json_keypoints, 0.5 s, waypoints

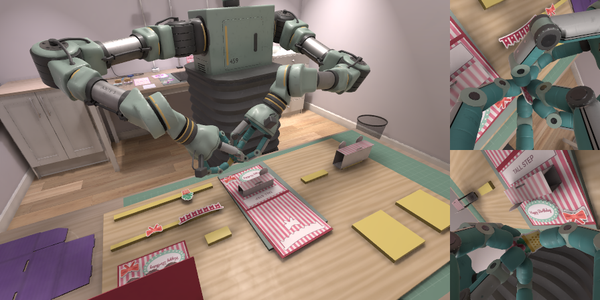R 414 -236 120, 4 71 -70, -89 -30 -36, 30, tips 0 -22 133, 22 13 134, -19 10 133. L 416 -226 130, -3 -70 -71, -4 -71 70, 7, tips 0 11 146, 10 -6 146, -10 -6 146. Base. Camera 850 -472 459, -76 37 -53, 47 88 -6
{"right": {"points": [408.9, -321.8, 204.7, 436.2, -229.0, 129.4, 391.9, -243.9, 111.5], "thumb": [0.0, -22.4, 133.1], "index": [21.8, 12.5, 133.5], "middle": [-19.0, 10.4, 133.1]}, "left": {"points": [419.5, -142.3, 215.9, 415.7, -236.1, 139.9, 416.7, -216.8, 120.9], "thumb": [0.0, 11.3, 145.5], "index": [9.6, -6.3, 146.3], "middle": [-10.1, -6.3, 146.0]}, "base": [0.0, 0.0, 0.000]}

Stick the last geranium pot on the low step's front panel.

{"right": {"points": [408.7, -321.5, 203.8, 440.7, -227.1, 130.5, 386.7, -245.3, 108.8], "thumb": [0.0, -30.5, 134.0], "index": [25.8, 15.5, 132.5], "middle": [-26.0, 15.4, 133.0]}, "left": {"points": [419.6, -142.5, 216.4, 416.0, -233.8, 138.0, 416.8, -219.6, 124.0], "thumb": [0.0, 9.7, 144.6], "index": [4.2, -2.5, 143.5], "middle": [-6.3, -3.3, 143.9]}}
